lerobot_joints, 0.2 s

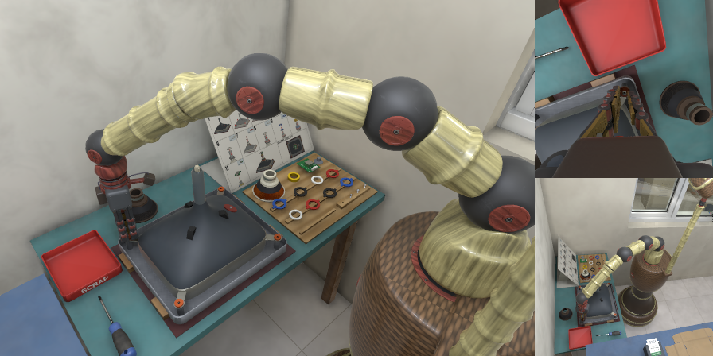R joints -21 61 17 48 0 53 -42, 769 281 71, 1 1 -100, 89 -46 0, 15. Torso joints 227. Base. Camera 81 609 834, 45 -63 -63, -79 -61 5
{"j1.pos": -20.7, "j2.pos": 60.8, "j3.pos": 17.5, "j4.pos": 47.9, "j5.pos": 0.3, "j6.pos": 53.0, "j7.pos": -42.0, "grip.pos": 11, "t1.pos": 227.5, "forward.pos": 0.0, "left.pos": 0.0, "turn_left.pos": 0.0}

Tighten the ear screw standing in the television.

{"j1.pos": -20.5, "j2.pos": 61.8, "j3.pos": 16.8, "j4.pos": 46.8, "j5.pos": 0.4, "j6.pos": 54.0, "j7.pos": -73.3, "grip.pos": 11, "t1.pos": 227.5, "forward.pos": 0.2, "left.pos": 0.0, "turn_left.pos": 0.0}
